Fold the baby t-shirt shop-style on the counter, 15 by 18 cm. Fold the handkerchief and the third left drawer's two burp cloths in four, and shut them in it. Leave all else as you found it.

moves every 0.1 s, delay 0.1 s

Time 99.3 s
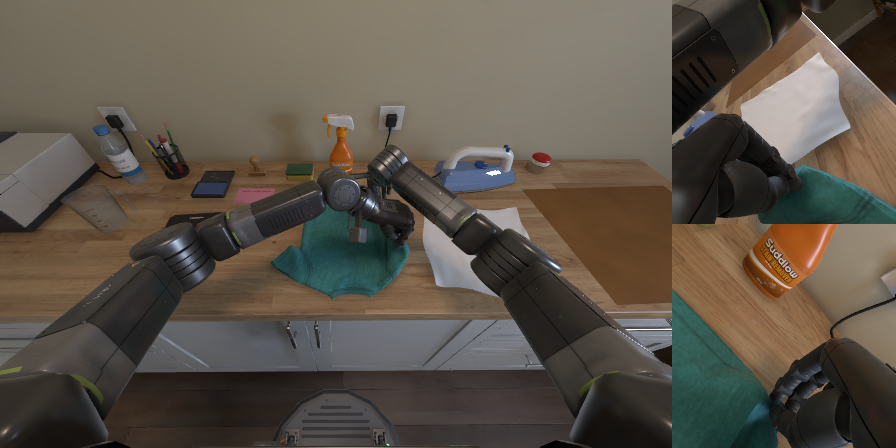C548 R527630394517598501492500600000t517544622i522558626m504553624r487551622l473553610e569588307 L532618343523597502403523491000t512448622i521453624m503447627r487453622l473451609e427587308 E500548

R488498499501502494500 L469493499501505493500
R488499499500502494500 L468497499501505493500
R488500499500501495500 L468500499500505493500
R489500499501501495500 L468502499500505494500
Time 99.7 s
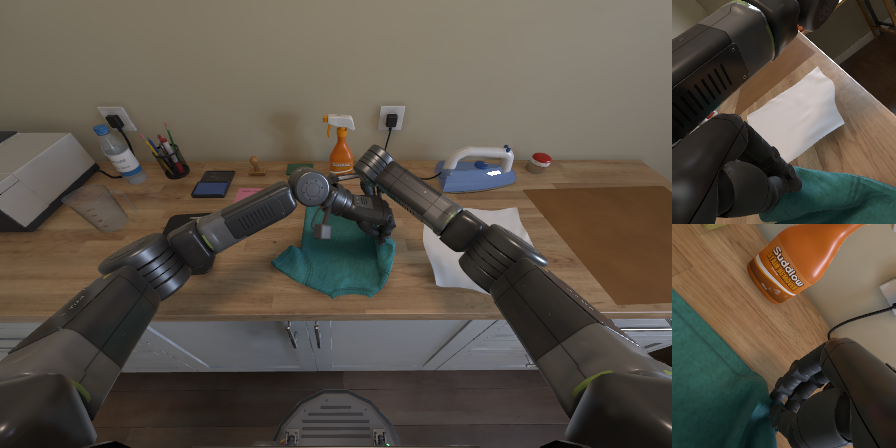C548 R523630394525597501494500600000t517544622i522558626m504553624r487551622l473553610e563586309 L520616343532595502405532498000t512448622i521453624m503447627r487453622l473451609e416590303 E500548

R490502498501502495500 L469505500500505493500
R491503498500502495500 L471508500499505493500
R492505499500502495500 L472512500499505493500
R493505499500501495500 L473514499499506493500e489511486
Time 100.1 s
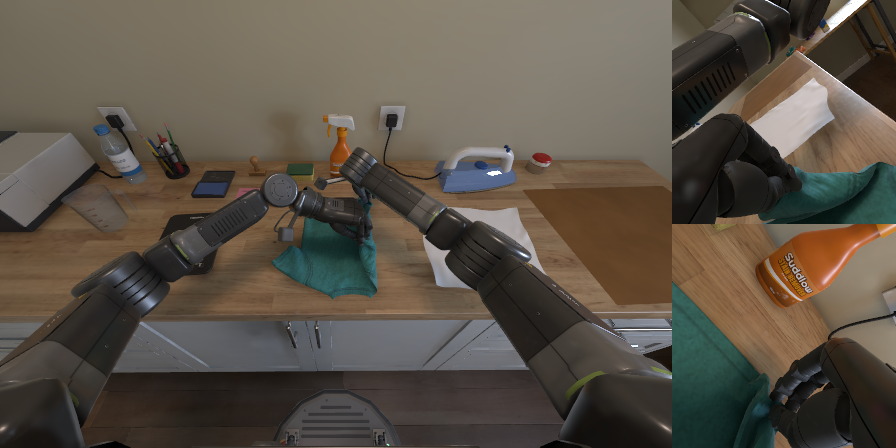C548 R519631394531595501496500600000t517544622i522558626m504553624r487551622l473553610e557586310 L508619344541591498409541504000t512448622i521453624m503447627r487453622l473451609e409595297 E500548

R494506499501501495500 L476518500499506492500e493512487
R495506499501502495500 L479521500500506492500
R497506499500502495500 L485523499499506492500
R498505499500501495500 L490521499499505493500
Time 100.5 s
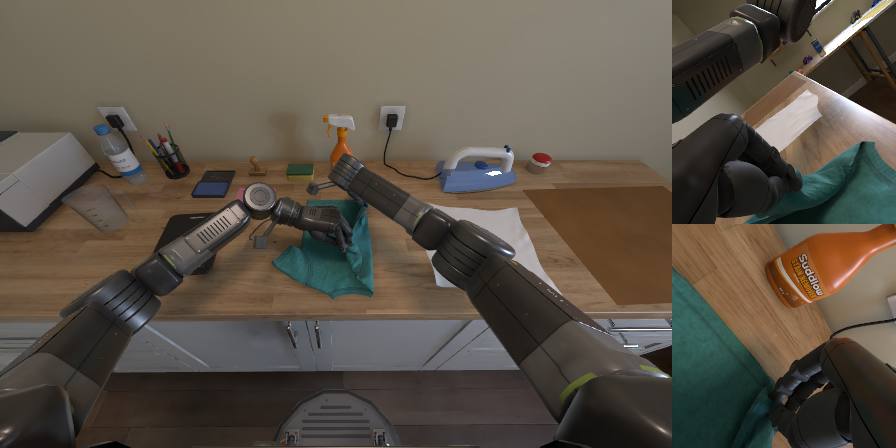C548 R517634394538592501499500600000t517544622i522558626m504553624r487551622l473553610e551586310 L499626344551586494415551511000t512448622i521453624m503447627r487453622l473451609e407601292 E500548

R499504499 L496517499499504495500
R500503499500501498500 L498512500500503497500
R501502498 L500507499
hold
